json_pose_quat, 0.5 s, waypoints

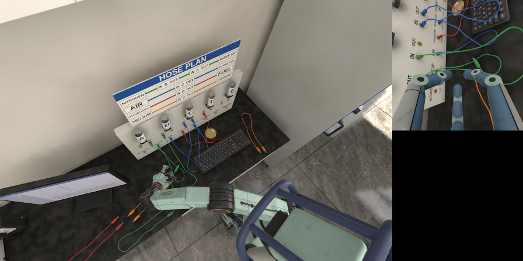R 486 371 172, 52 -54 -66, -51 42 -75, 28, tips 0 -22 146, 19 11 147, -19 11 146. Base. Camera 166 381 1216, 39 -25 -89, -53 -85 1
{"arm": {"position": [0.486, 0.371, 0.172], "rotation": [0.139, -0.375, 0.830, -0.388], "gripper": 0.028, "thumb": [0.000, -0.022, 0.146], "index": [0.019, 0.011, 0.147], "middle": [-0.019, 0.011, 0.146]}, "base": [0.000, 0.000, 0.000]}

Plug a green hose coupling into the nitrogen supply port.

{"arm": {"position": [0.477, 0.340, 0.087], "rotation": [0.101, -0.231, 0.886, -0.390]}}
